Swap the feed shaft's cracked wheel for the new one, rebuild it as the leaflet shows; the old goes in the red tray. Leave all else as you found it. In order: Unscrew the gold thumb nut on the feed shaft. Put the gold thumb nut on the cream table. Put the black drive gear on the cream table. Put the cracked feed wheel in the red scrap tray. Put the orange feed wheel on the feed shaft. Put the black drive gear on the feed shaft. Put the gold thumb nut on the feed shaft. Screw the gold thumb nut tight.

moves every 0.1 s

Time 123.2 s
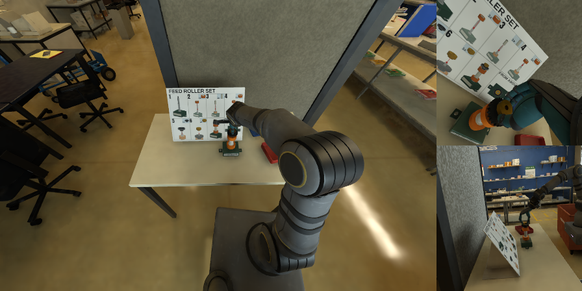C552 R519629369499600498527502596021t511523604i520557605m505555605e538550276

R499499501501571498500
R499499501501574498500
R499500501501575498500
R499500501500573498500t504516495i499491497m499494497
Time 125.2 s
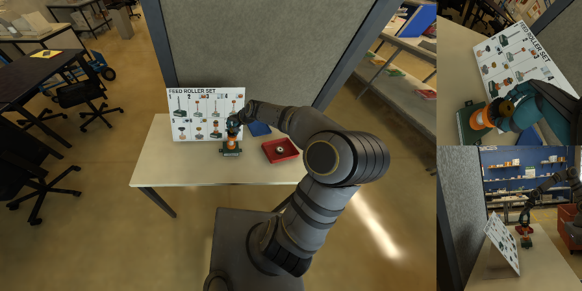C552 R519630369502600499441502581034t512516604i520562605m505563605e554553280

R500496502500429503500
R501497502500426503500t500502500i500498500m500498500
R502498501500426503500t500505500i500495500m500495500
R502500500499428502500
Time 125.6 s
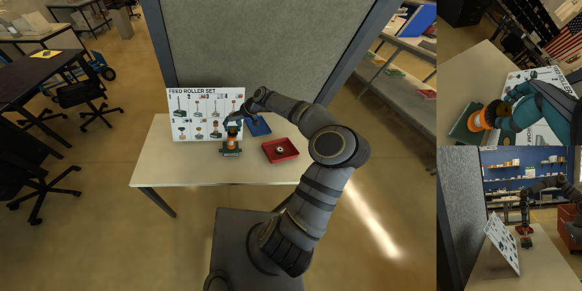C552 R518629369501600501401501513031t512517604i520561605m505561605e567567295

R502501500499447501500t500502500i500495500m500495500
R502502500498469501500t500499500i500495500m500495500
Rt500501500i501500500m501500500
R502500499499496500500t501509498i500497499m500498499
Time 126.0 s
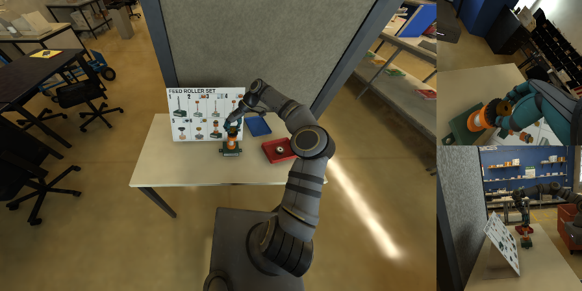C552 R518629369500600500405500468026t513518604i520556606m505556605e564578305

Rt501517496i499494498m500495498
Rt501517496i499492498
R500499499500504500500t502521493i498489496m499490496
R500499499500512500500t503525491i498486496m499488495
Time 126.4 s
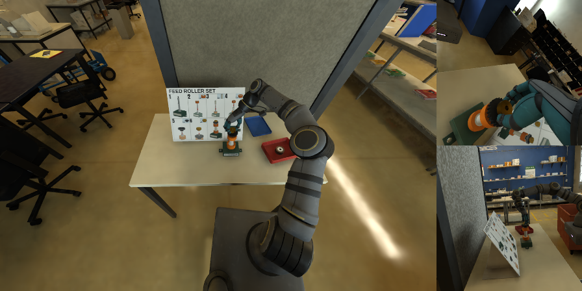C552 R519630369500600500405500468021t512522604i520556605m505555604e564578305

R500499499500525500500t503526490i498486495
R500498500500543500500t504528489i498484495m500487495
R500499500500557500500
R500499499500566500500
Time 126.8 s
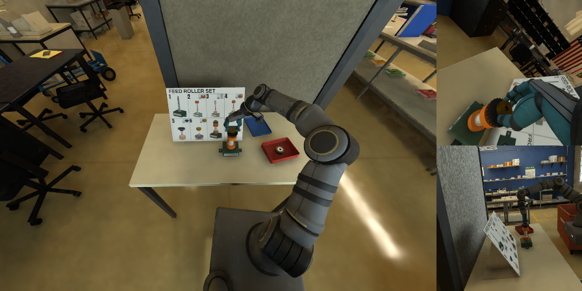C552 R518630369501600500401501515020t511522604i520555605m505554604e567569297

R500499499500569500500t505531486i498484494m499487494
R500500499500570500500
R500500499500567500500
R500500499501562500500
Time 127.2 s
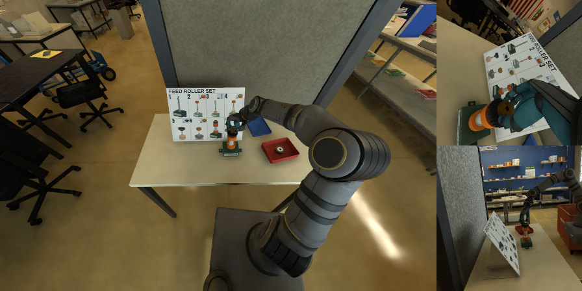C552 R519630369501600499440502580020t510522604i520555605m504554604e557554282

R500499499501556500500
R500499499501552500500
R499499500501550500500
R499499500501551500500t508530487i497483494
